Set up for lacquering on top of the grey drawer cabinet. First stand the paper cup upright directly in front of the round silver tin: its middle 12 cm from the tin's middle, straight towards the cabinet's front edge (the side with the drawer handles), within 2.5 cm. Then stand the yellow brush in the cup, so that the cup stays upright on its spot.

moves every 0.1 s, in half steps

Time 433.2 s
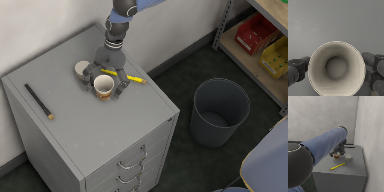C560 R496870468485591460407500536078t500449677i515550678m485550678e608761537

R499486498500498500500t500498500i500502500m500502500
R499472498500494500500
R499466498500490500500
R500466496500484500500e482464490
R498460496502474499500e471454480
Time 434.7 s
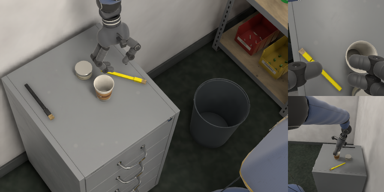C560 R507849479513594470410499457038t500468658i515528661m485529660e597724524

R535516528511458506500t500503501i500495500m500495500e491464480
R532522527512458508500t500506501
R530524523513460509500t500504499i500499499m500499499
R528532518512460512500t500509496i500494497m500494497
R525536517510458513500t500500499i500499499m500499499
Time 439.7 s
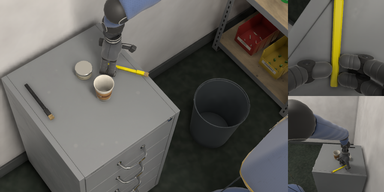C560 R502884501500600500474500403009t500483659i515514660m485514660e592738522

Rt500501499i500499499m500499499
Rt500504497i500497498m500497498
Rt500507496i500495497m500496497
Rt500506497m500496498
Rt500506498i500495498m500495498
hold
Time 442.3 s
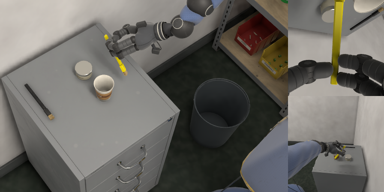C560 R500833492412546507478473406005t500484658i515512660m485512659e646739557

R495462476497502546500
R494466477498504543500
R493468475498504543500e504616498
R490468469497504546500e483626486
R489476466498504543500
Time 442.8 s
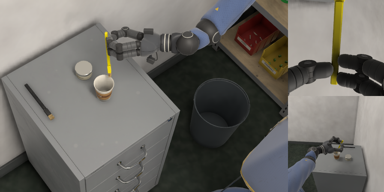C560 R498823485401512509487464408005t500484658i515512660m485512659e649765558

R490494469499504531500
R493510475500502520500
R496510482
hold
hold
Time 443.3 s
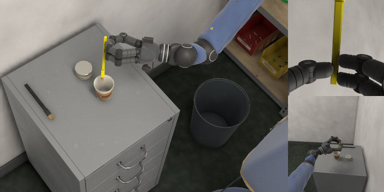C560 R497823482401500510490462408005t500484658i515512660m485512659e645781554

R498500496501502502500
hold
R500504496
R507520492e501514497
R510540489e502526495
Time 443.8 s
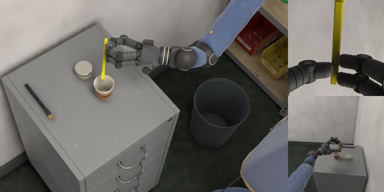C560 R498827481401500511490462408005t500484658i515512660m485512659e645784553

R509556485e499542489
R504564485e498550486
R501568484e494550483
R499562487500500500500
R499546487
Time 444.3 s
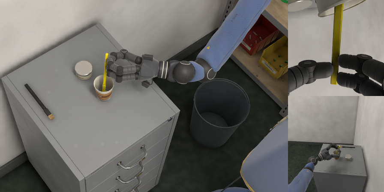C560 R498842478401500511490462408005t500484658i515512660m485512659e643797549

R499534489
R500522491
R499518494e512524497
R500510496e513518499
Re509508500
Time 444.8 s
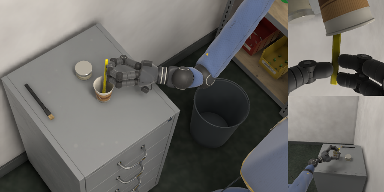C560 R498849477401500511490462408005t500484658i515512660m485512659e644804546

hold
hold
Rt500505497i500496498m500497499
Rt500502500i500499500m500499500
Rt500499500i500501500m500501500
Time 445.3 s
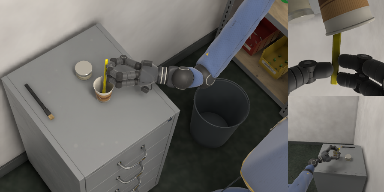C560 R498849477401500511490462408005t500484658i515512660m485512659e644804546

Rt500497500i500502500m500502500
Rt500496500i500504500m500504500
Rt500493500i500509500m500509500
Ri500508500
hold
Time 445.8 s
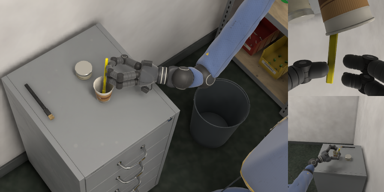C560 R498849477401500511490462408021t500477658i515520660m485520659e644804546

hold
hold
R499498498t500496500i500504500m500504500
R500500500t500488502i500513500m500513501
R502500504t500485506i500516506m500516507
R500500504t500489505
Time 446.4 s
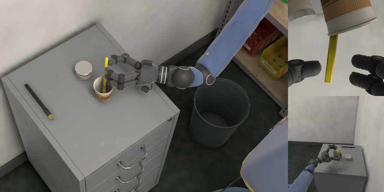C560 R498849478401500511490462408049t500464662i515535664m485535664e645804547

R503500503
R515498500m500502501
R531496495
R548488494e530496513
R561480494e539492517
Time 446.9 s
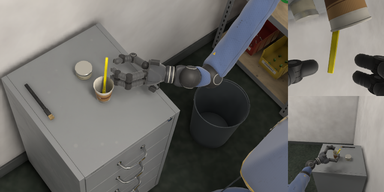C560 R505849478401500511490462408055t500461664i515538666m485538666e649804548

R567470492t500499501e558504517
R566464490t500499501e579522514
R562454491e575514514
R556452492e556494516
R541456492e535484515
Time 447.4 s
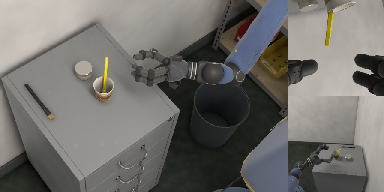C560 R523838476401500511490462408056t500460665i515538666m485538666e666806552

R526468495
R511482495
hold
R501498497
hold
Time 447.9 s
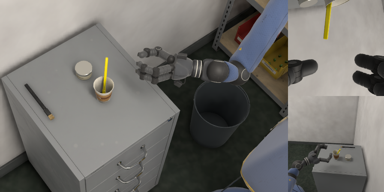C560 R526835476401500511490463408056t500460665i515538666m485538666e669804553

hold
hold
hold
hold
hold
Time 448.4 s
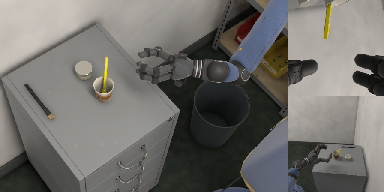C560 R526835476401500511490462408056t500460665i515538666m485538666e669804553

R500498496
hold
hold
hold
hold
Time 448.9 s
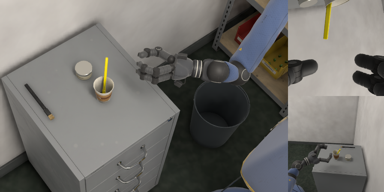C560 R526835475401500511490462408056t500460665i515538666m485538666e669805553

done
